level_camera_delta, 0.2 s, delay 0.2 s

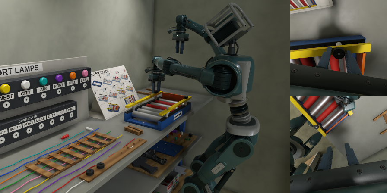R 238 158 1739, 0 100 0, -57 0 82, 32. L 91 432 1713, 0 100 0, 76 0 65, 36. Base. Camera 1365, 1 27 96, 100 -4 0

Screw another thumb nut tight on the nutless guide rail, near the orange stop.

R500500500500500500500 L500499500500448500479 B500500500
